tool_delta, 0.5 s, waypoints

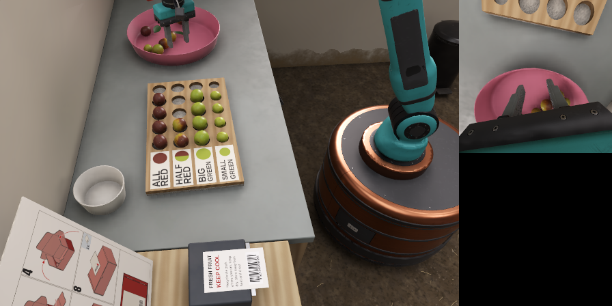R -157 637 986, 1 100 -1, -86 0 -52, 44. Camera 721, 0 77 64, 100 0 0

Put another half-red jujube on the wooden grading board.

R376473510500500518500
